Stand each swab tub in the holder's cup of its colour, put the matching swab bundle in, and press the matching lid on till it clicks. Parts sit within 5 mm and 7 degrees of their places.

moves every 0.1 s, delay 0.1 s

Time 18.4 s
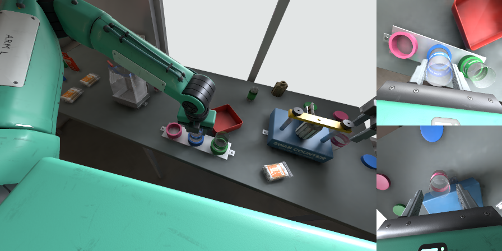C554 R645612323500600500447500415071e661553231 L507614327504599516597500477049e424524346

R497528500500498500500 L499506500494500501500
R498523499500499500489 L500508502490500502500
R499513499 L500510504489500502500
R499505499500500500480 L500510504491500502500e501510503
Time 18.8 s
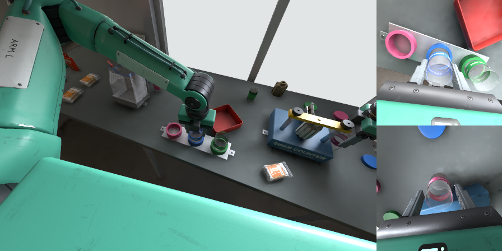C554 R644622323500600500448500415060e661555232 L508617328501600505597500477049e423529347

R499500500 L499506502495500501500
L499502500499500500519
L499501500500500500500
hold
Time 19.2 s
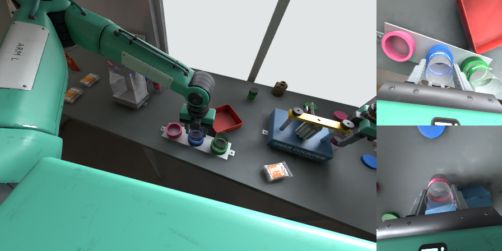C554 R644623324500600500448500414049e661555232 L508619329500600500597500477068e423530348

hold
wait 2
R499498499 L499497499
R499490499 L499489499
R499478499 L499480500
